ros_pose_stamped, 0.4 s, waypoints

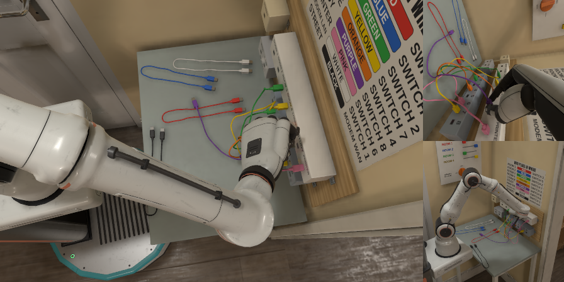R 663 -99 244, 67 4 -74, 5 99 10, 0, tips 22 51 176, 23 82 178, 9 64 89, -15 61 79, -31 60 72. Camera 451 -270 920, 7 32 -95, 97 -24 -1
pose: {position: {x: 0.6633, y: -0.0993, z: 0.2436}, orientation: {x: 0.041, y: 0.933, z: 0.037, w: 0.356}}
gripper: {position: 0.0001}
thumb: {thumb_x: 0.0216, thumb_y: 0.0514, thumb_z: 0.1763}
index: {index_x: 0.0230, index_y: 0.0816, index_z: 0.1777}
middle: {middle_x: 0.0094, middle_y: 0.0640, middle_z: 0.0894}
ring: {ring_x: -0.0147, ring_y: 0.0605, ring_z: 0.0794}
little: {little_x: -0.0311, little_y: 0.0596, little_z: 0.0722}

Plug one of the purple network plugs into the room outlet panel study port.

pose: {position: {x: 0.6625, y: -0.1001, z: 0.2435}, orientation: {x: 0.044, y: 0.933, z: 0.038, w: 0.355}}
gripper: {position: 0.0002}
thumb: {thumb_x: 0.0236, thumb_y: 0.0708, thumb_z: 0.1689}
index: {index_x: 0.0260, index_y: 0.0627, index_z: 0.1705}
middle: {middle_x: 0.0093, middle_y: 0.0641, middle_z: 0.0894}
ring: {ring_x: -0.0151, ring_y: 0.0610, ring_z: 0.0788}
little: {little_x: -0.0304, little_y: 0.0595, little_z: 0.0723}
